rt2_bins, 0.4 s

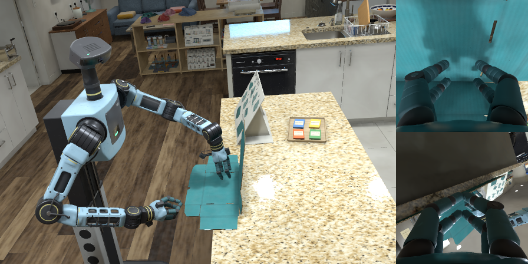R 354 -141 930, 69 66 -30, -55 75 37, 0, tips 18 -5 131, 19 8 130, -19 7 130, -19 -6 130. L 556 67 952, 20 0 -98, 1 100 1, 44, tips 19 30 131, 19 -30 131, -19 -30 131, -19 30 131. Base. Camera 649 -1441 1969, -12 88 -46, 99 8 -10

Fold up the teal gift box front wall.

0 129 157 101 128 128 128 255 128 128 128 128 128 128 128 128 128 128 128 128 131 126 116 128 128 128 154 128 128 128 128 128 128 128 128 128 128 128 128 128 128 128
